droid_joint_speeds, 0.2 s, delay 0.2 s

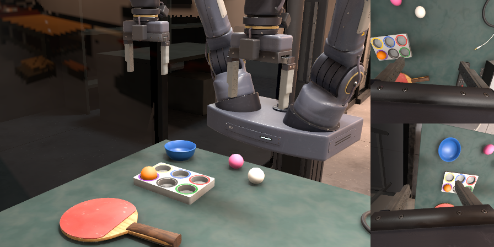R joints -31 29 -16 80 -12 78 -4, 490 -120 260, 0 0 -100, -41 91 0, 90. L joints -8 23 -1 82 -20 78 11, 493 232 248, 0 0 -100, 0 100 0, 110. Torso joints 490. Camera 1083 635 418, -66 -68 -31, -72 70 1

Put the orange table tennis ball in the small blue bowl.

[0.12, 0.31, 0.19, -0.11, -0.04, -0.21, -0.59, 0.29, 0.00, 0.00, 0.00, 0.00, 0.00, 0.00, 0.00, 0.00, 0.000]
